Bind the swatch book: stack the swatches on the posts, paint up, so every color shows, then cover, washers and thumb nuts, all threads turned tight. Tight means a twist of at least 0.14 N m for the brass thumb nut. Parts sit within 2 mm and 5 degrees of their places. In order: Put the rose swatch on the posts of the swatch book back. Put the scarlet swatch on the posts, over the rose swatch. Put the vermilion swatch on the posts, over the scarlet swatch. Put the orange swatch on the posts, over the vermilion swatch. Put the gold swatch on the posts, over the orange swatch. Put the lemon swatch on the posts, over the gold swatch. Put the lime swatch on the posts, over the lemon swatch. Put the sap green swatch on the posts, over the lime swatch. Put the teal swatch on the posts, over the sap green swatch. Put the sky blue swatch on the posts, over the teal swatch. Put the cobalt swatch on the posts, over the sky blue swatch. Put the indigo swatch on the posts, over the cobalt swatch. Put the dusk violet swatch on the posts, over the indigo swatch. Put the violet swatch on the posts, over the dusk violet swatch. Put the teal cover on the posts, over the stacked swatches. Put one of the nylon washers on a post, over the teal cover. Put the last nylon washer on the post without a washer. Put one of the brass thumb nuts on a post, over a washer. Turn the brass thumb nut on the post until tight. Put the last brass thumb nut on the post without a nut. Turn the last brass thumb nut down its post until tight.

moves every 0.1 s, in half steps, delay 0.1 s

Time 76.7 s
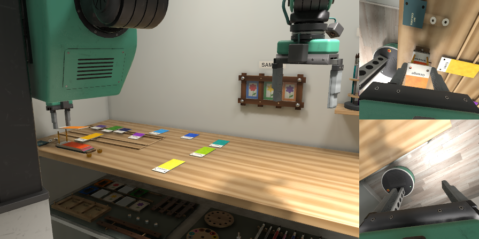C512 R558528412499600500566501424110e529418342 L360583589505599487551509585058e309461554

L503496495
hold
hold
hold
L496502501
L492504503500502502500
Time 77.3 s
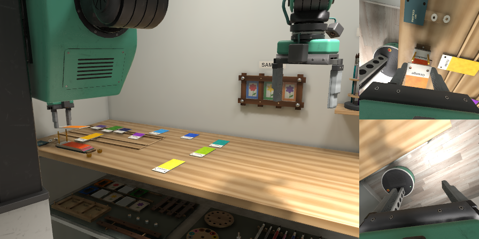C512 R558528412499600500566501424110e529418342 L361582588505599487551509585058e309460554

L492504503
L492504503500500500500
L492504501
L492504501
L496506499
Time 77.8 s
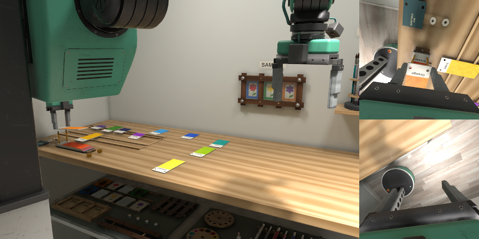C512 R558528412499600500566501424110e529418342 L359584589504599487552509585058e309461555

L498508498
L500508498
L500510498
L500510498
L500508498
